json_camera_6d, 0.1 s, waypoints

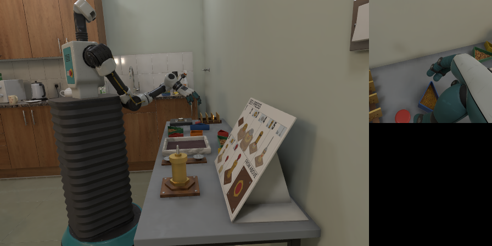R 66 -132 1637, 41 82 39, 68 1 -73, 69, tips 15 5 125, 24 89 125, 7 88 125, -10 40 66, -21 39 60. Base. Camera 383, -5 -98 -21
{"arm": {"position": [0.066, -0.132, 1.637], "rotation": [0.608, -0.566, 0.557, 0.680, 0.009, -0.733], "gripper": 0.069, "thumb": [0.015, 0.005, 0.125], "index": [0.024, 0.089, 0.125], "middle": [0.007, 0.088, 0.125], "ring": [-0.010, 0.040, 0.066], "little": [-0.021, 0.039, 0.060]}, "base": [0.000, 0.000, 0.000]}

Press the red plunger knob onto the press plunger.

{"arm": {"position": [0.074, -0.131, 1.652], "rotation": [0.570, -0.509, 0.645, 0.753, 0.011, -0.658], "gripper": 0.070, "thumb": [0.014, 0.004, 0.125], "index": [0.024, 0.089, 0.125], "middle": [0.007, 0.088, 0.125], "ring": [-0.010, 0.040, 0.066], "little": [-0.021, 0.039, 0.060]}, "base": [0.000, 0.001, 0.001]}
